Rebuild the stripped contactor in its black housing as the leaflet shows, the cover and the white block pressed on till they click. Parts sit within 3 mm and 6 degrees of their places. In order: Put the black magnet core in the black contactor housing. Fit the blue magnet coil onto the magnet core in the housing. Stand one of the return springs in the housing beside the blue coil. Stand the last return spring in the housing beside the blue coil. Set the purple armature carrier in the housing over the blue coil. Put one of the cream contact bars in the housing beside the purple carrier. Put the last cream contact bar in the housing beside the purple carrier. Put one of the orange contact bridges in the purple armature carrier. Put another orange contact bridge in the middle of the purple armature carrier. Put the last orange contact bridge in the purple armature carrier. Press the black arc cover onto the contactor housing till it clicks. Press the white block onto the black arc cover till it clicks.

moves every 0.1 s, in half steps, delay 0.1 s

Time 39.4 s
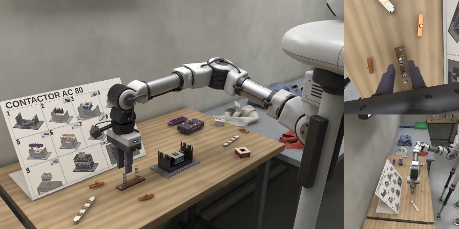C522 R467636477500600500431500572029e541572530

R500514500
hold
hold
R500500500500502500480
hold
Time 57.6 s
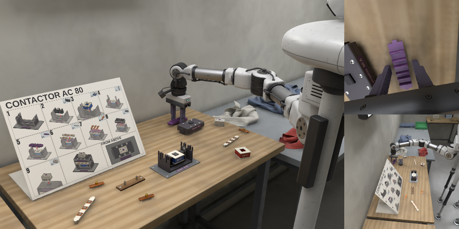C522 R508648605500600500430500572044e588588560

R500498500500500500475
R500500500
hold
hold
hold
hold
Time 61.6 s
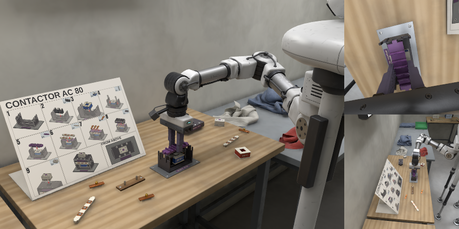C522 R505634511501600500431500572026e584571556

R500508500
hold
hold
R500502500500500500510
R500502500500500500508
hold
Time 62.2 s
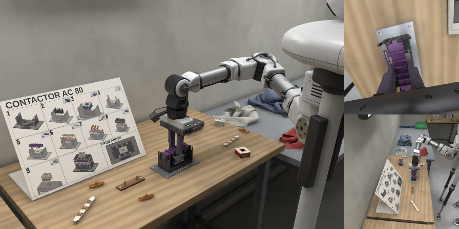C522 R505636511500600500432500573026e584571557

hold
hold
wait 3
R500480500
R498462498
R489454492500496500500
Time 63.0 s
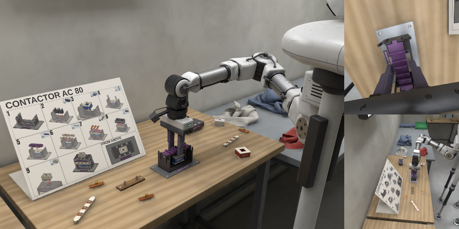C522 R505634511500600500432500573034e584570556

R477460479500492498496
R450472459500486500500
R426484436500478500500
R408492420500474500500
R401496413500474500500
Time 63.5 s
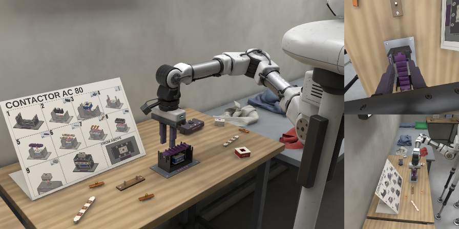C522 R494626501501600500424500564030e567567549

R400498411500474502500
R400502411500472502500
R401504413500472502500
R399508414500472500500
R399510414500474502500
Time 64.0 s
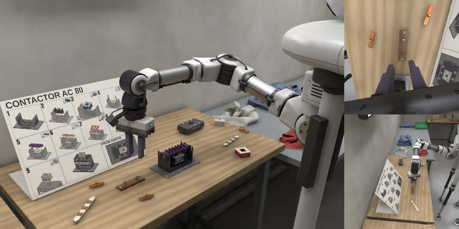C522 R469626479501600500411500545030e541571530

R399516414500474502500
R405530419500474502500
R417544429500476502500
R445550453500484502500
R471546478500492502500
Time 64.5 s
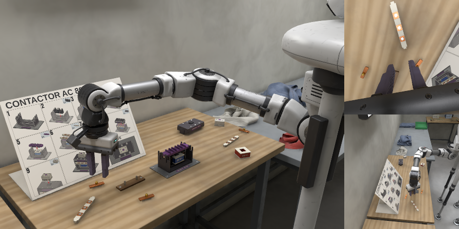C522 R447633459501600500403500525030e524578505

R489530496
hold
hold
hold
hold
R504524501
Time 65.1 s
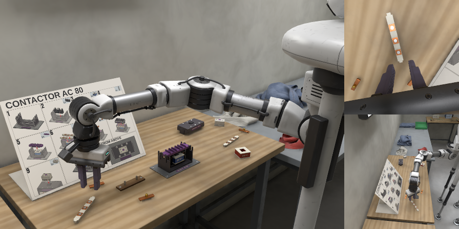C522 R445638458500600501403500523030e523580504

R507546503
R507554503
R502542502
R502524500498500500500
R500510500
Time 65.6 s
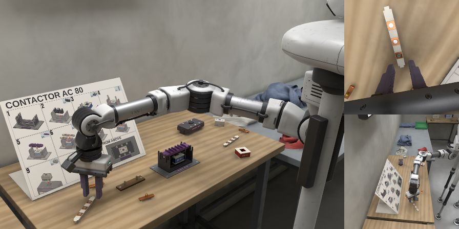C522 R446647458500600501403500523030e523585506

hold
R500500500500500500479
hold
hold
hold
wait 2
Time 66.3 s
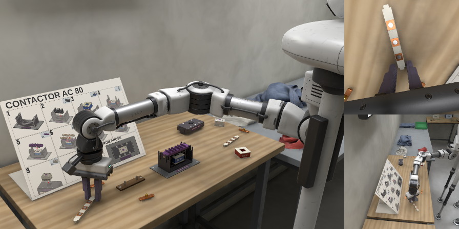C522 R446648458500600500403500523013e523585506

hold
hold
R500480500500500500495
R500456502500502500504
R510426511502504500500
R524412525502506500500
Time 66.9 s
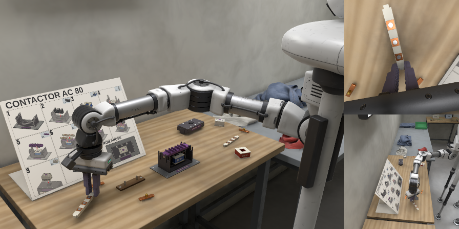C522 R446640459500600500403500524013e524581507

R545414546504512499500
R566430565504518497500
R580452579504520497500
R587466586503520495500
R590478588505522495500
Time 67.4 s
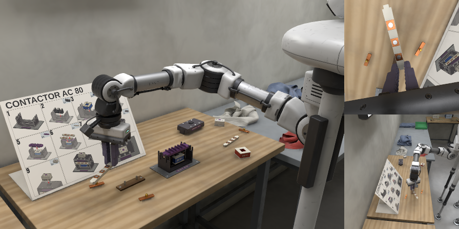C522 R462624475501600504407499537013e537570524

R590484588505522495500
R590492590505522495500
R590494592503522495500
R592496590503522495500
R592498590503522495500
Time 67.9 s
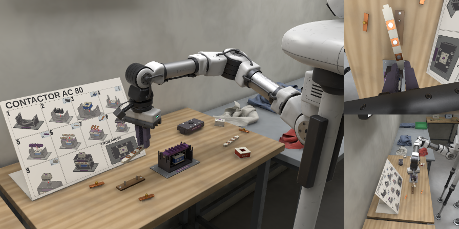C522 R484621497505600507416500554013e558564543

R592502588505522495500
R590504588505522495500
R585506585503522495500
R578508578503520495500
R559514558504516497500
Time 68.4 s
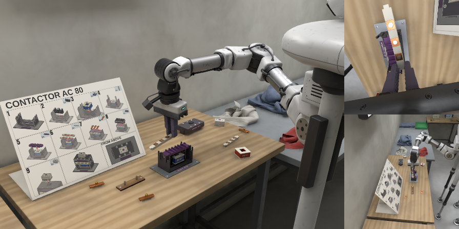C522 R506622519509599509427500569013e582562553

R540516537502510498500
R519512517
R507504507500502500500
hold
hold
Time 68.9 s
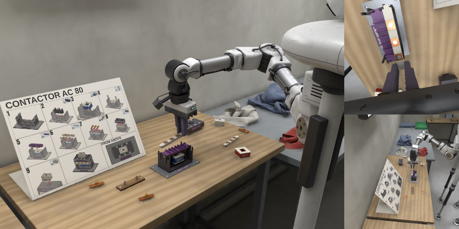C522 R511625524510599510431500572013e588563555

hold
R498502500
R498504500500500498500
R498508500
R500510498
R500512500
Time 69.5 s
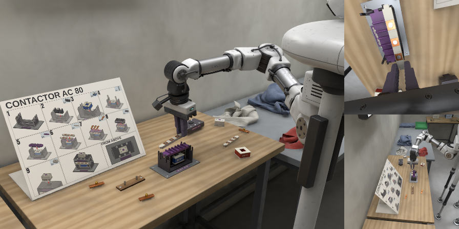C522 R511626524511599510431501572013e588563555

R500512500
R500514500
R500512500
R500512500
R500512500
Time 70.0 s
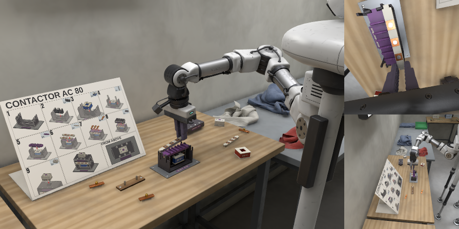C522 R511629524511599510431501572013e587565555

R500514500
R500512500
R500512500
R500510500
hold
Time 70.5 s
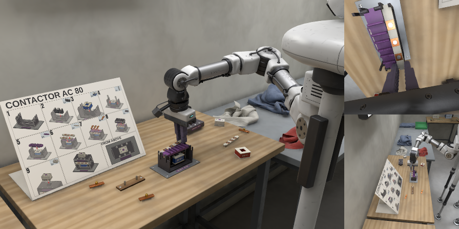C522 R511632524511599510431501572013e587566556

hold
hold
R500500500502500500510
R500500500502500500506
hold
hold
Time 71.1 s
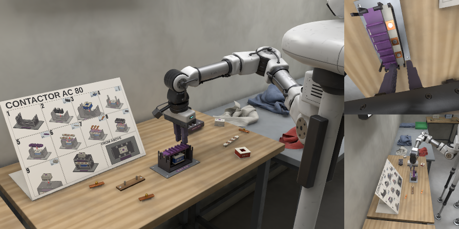C522 R511632524511599511431500572023e587566556

hold
hold
hold
hold
hold
hold
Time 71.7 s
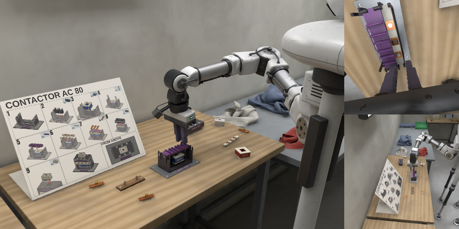C522 R511632524511599511431500572019e587566556

R502482500
R507468505498500500511
R527466520498498502500
R552476541496496503500
R580486561497494505500
R595492573495494505500e633520513
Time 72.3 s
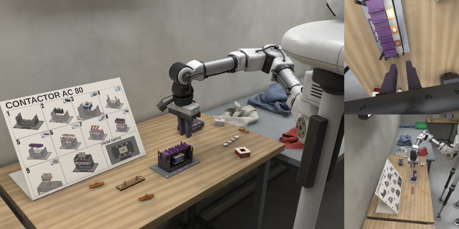C522 R518626529510599509430500571029e600564557

R604496578495494505500
R607498579495494505500
R607502579497492505500
R605504580495492505500
R605510580495492505500
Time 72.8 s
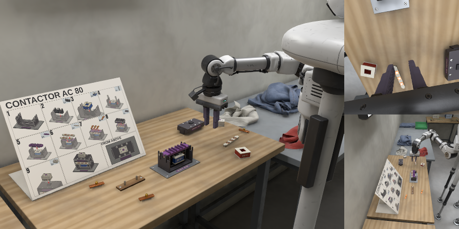C522 R544626549504600505425500566030e635571555

R603516580494494503500
R598530575496494503500
R586540564496494503500
R559548542496496503500
R529546522
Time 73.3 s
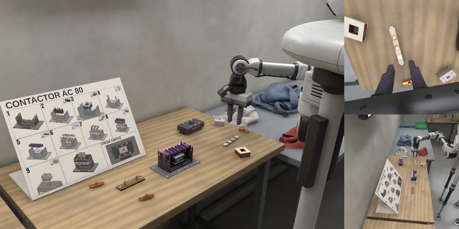C522 R568633567500600500422500562030e657581546

R507530507
R500512502
hold
hold
R498522500
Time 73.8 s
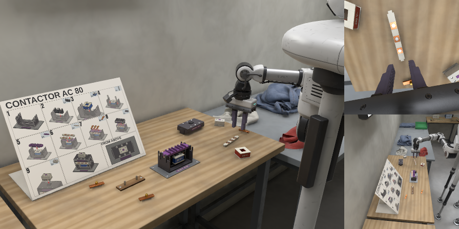C522 R570638568500600500422500562030e658583545

R498544500
R498554500
R498544500
R500526500
hold
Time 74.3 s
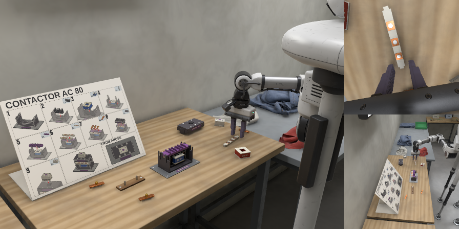C522 R570648569500600500422500562030e658588546

hold
R500498500500500500479
R500500500
hold
hold
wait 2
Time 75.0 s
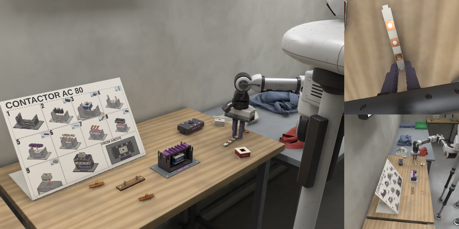C522 R570648569500600500422500562013e658588546

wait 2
R498476500500500500495
R495450497500500500504
R486418486502500500500
R473402470502502498500
R448408447504504497500
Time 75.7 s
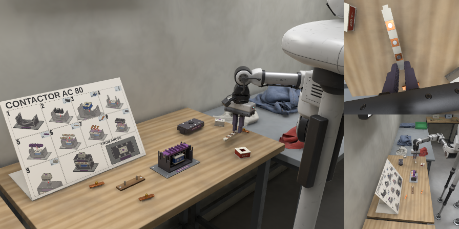C522 R568637567500600501422500562013e656580547

R429430427503506495500
R415456413505506495500
R410470408505508495500
R407482404503508495500
R407490404503508495500
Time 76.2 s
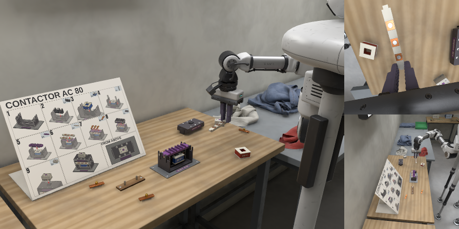C522 R549622547504600505425500566013e634567554

R408498406503508495500
R406500407506508497500
R408502408506508497500e363484504
R415508413503506495500e365518505
R436514435501504496500e393530503
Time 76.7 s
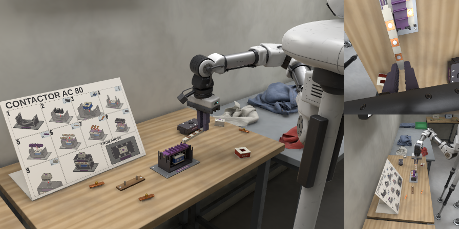C522 R526622524509599509430500571013e600561556

R459518457502504498500e431520498
R481512481
hold
hold
hold
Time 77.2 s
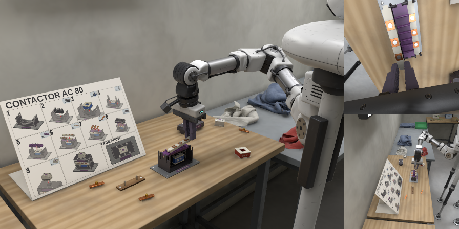C522 R518625516511599510432500573013e590564556

hold
R500500500
R500504500
R500506500
R500510498
R500510498
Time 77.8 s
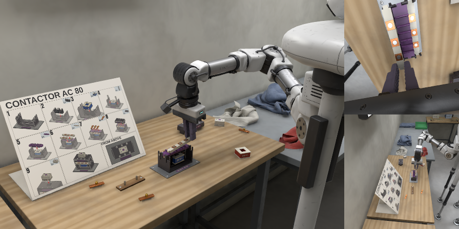C522 R518625516511599510432500573013e590565556

R500512500
R500512500
R500512500
R500512500
R500512500
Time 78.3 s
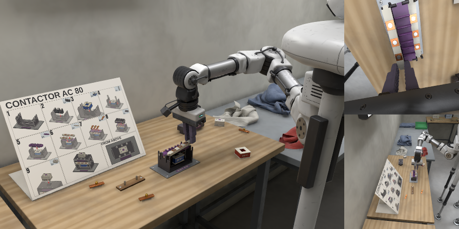C522 R518628516511599510432500573013e590566556

R500512500
R500512500
R500512500
R500512500
R500508500
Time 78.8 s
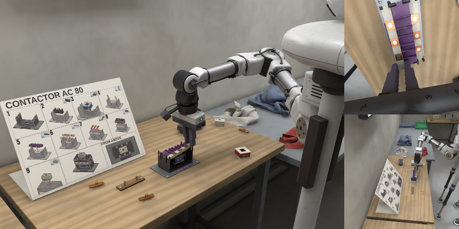C522 R518632516511599510432500573013e590567557

R500504500
hold
hold
R500500500500500500510
R500500500500500500506
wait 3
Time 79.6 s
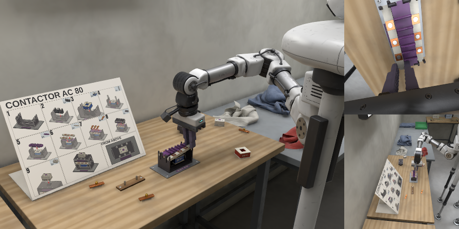C522 R518632516511599510431500573019e590567557

hold
hold
hold
R500484500
R497470496500496500540
R485466478498484502540
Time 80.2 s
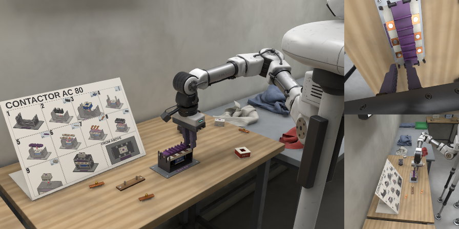C522 R518631516511599510431500573019e590566556

R471476456498468502540
R455486430496450503536
R443492413494438503500
R437496402492432503500
R437498400492432503500
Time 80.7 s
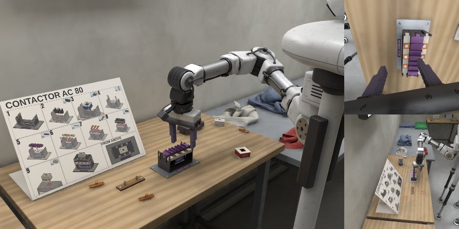C522 R508626501505599510410500543063e574567552

R437502400492430503500
R437506400492430501500
R439512400492430501500
R439518400492432499500
R444530407492436499500
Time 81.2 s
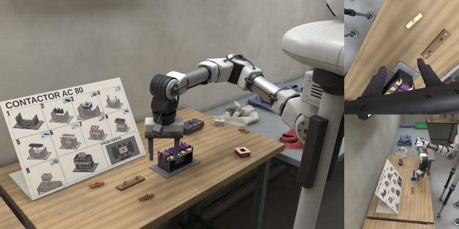C522 R493627476500600504401500484063e551573540

R452542418494444499500
R468548448496464501500
R484544474498482500500
R495528493498494500500
hold
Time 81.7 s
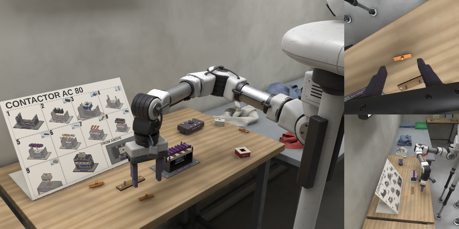C522 R484637461500600501413500451063e541580532

hold
hold
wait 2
R500524502
R499548504
R499560504
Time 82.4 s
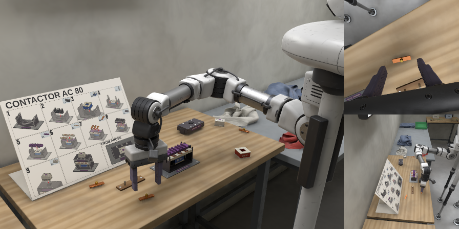C522 R484641461500600500413500451063e541582533

R500548502
R502528500
hold
hold
R500500500500500500477
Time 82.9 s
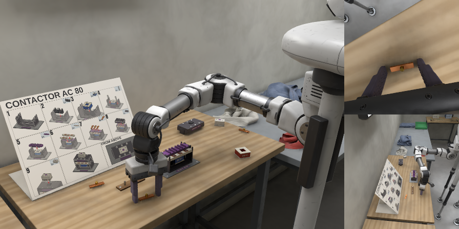C522 R484649462500600500413500451063e540585533

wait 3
R500502500
hold
R500502500500500500494
hold
hold
R500480500
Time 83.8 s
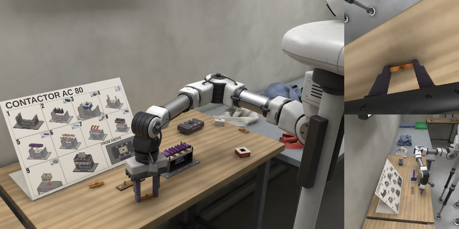C522 R484649462500600500413500451046e540585533

R501458504500502500500
R504428516500512500500
R511412531500526500500
R520418552500544500500
R526438569500558500500
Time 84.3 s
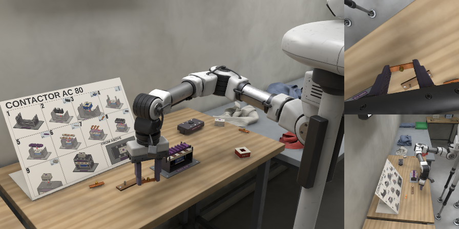C522 R486633467500600500406500466046e546577537

R530460579500566500500e561478546
R530476581500570500500
R530488581500570498500
R530494583500570498500
R530498581500568498500
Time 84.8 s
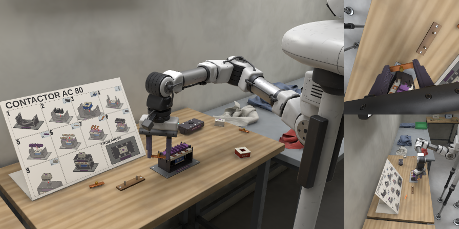C522 R494626487500600500403500525046e562572548

R530500581502568500500
R527506575502564500500
R524510567500558500500
R517518548500542500500
R510522529500526500500
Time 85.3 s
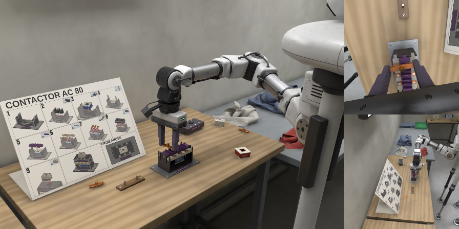C522 R500628505500600500428500569046e576570554

R506518511
hold
hold
hold
R498502500
R498504500
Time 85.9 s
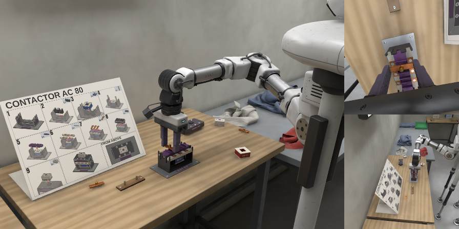C522 R501631506500600500431500572046e578571555

R500508500
R500510498
R500512500
R500512500
R500510500
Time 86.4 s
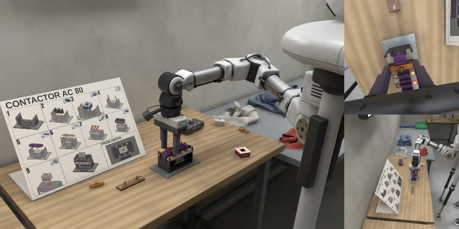C522 R500633506500600500431500572046e577572555

hold
hold
hold
R500500500500500500510
R500500500500500500508
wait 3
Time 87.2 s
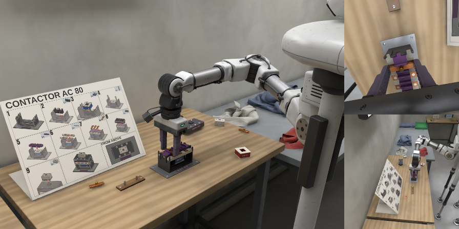C522 R500634506500600500431500572054e577573555

hold
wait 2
R500480500
R498462500
R487454494502490500500
R469464482502478498509
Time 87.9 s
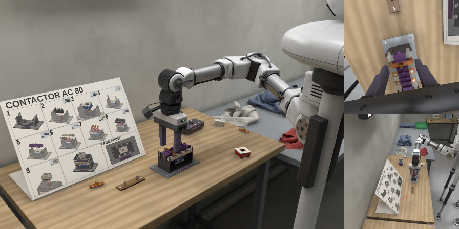C522 R500628506500600501430500571054e577570554

R439476468500458500500
R413486456500442500500
R397492446500430500500
R391498443500426500500
R389502443500424500500
